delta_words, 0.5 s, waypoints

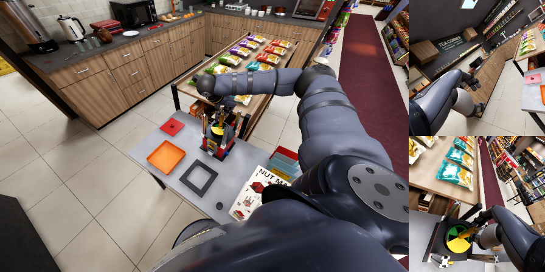R 86 455 491, 0 100 0, 83 0 56, 11, tips 15 34 123, 24 60 125, 6 60 124, -10 43 56, -22 41 51. L -514 263 125, -1 82 57, 2 57 -82, 35, tips 15 -22 124, 24 -71 125, 7 -71 125, -10 -40 66, -22 -39 59. Base. Head -27 52. Camera 737, 0 79 61, 100 0 0

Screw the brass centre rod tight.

R right 2 up 1 ccw 1 open 5t500496500i500503500m500503500r500500500l501500501 L right 1 tipaway 0 close 1t500500500i500501500m500500500l500500499 B500500499
